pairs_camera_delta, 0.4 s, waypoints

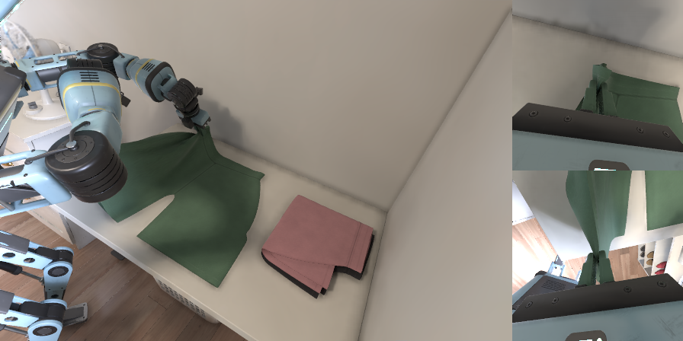R -437 -56 762, -18 82 54, 86 40 -32, 8. L -211 -150 1062, 12 47 88, 86 39 -33, 7. Base. Camera 1509, 13 -78 -61

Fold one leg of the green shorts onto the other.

R: position x=+52 y=-13 z=-43 rotation rx=-0.1 ry=+0.2 rz=+0.1 grip=-3 | L: position x=+29 y=-6 z=-23 rotation rx=+0.1 ry=+0.1 rz=-0.1 grip=-3
